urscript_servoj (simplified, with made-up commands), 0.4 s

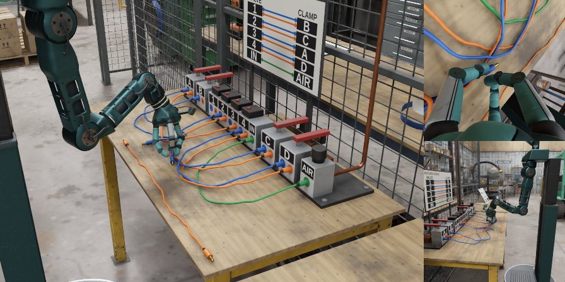R joints -21 1 118 -22 -92 161, 393 1 861, -8 -54 -84, -90 -32 29, 17, tips 0 -20 153, -10 -6 133, -17 10 152. Torso joints 687. Base. Camera -87 -1374 1605, 37 82 -44, 91 -42 -2
servoj([-0.3641, 0.0152, 2.0560, -0.3839, -1.6089, 2.8109])
rq_move(225)
set_thumb([0.000, -0.020, 0.153])
set_index([-0.010, -0.006, 0.133])
set_middle([-0.017, 0.010, 0.152])
set_torso([0.687])
set_base([0.000, 0.000, 0.0000])

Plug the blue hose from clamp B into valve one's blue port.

servoj([-0.3546, -0.0531, 2.0595, -0.3835, -1.5209, 2.8121])
set_index([-0.009, -0.005, 0.134])
